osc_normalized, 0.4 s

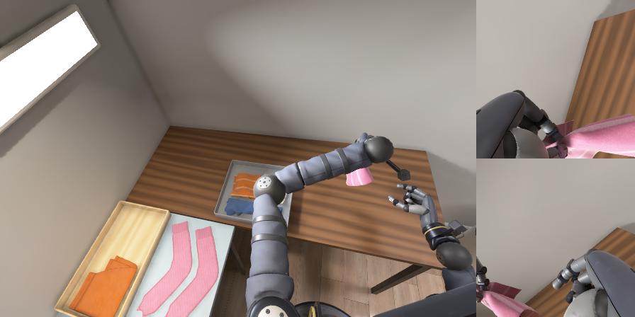R 535 -128 209, 57 80 -20, 82 -58 0, 29, tips 15 17 124, 15 77 125, 7 44 75, -10 40 66, -21 39 60. L 633 -4 260, 21 32 -93, -84 55 0, 0, tips 15 -41 123, 17 -55 124, 7 -45 62, -10 -43 56, -22 -42 51. Base. Camera 54 213 972, 58 24 -78, 21 -97 -14

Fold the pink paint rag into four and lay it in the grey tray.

[0.102, 0.223, -0.017, -0.009, 0.007, -0.092, 0.28, -0.001, -0.017, 0.000, 0.000, 0.008, 0.000, 0.000, 0.000, 0.000, 0.000, 0.000, 0.000, 0.000, 0.000, 0.000, 0.000, 0.000, 0.000, 0.000, 0.000, 0.000, 1.00, 0.000, 0.000, 0.000, 0.000, 0.000, 0.000, 0.000, 0.000, 0.000, 0.000, 0.000, 0.000, 0.000, 0.000, 0.000, 0.000, 0.000, 0.000]
